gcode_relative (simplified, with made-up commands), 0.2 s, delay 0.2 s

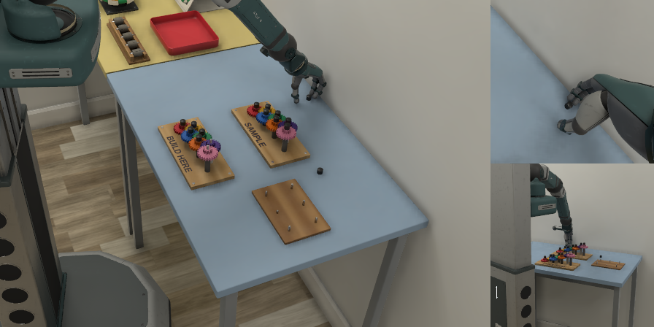R 687 319 17, 1 0 -100, 90 44 1, 45, tips 15 17 124, 24 77 125, 7 76 125. Base. Camera 280 -1133 1096, 12 73 -67, 99 -12 6

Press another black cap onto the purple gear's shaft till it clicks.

G91 G1 X0.0 Y0.0 Z0.0 A0.0 B0.0 C0.0 S39.5
M100 (thumb) -0.4 5.8 0.3
M100 (index) 0.0 -6.1 0.0
M100 (middle) 0.1 -7.7 0.0
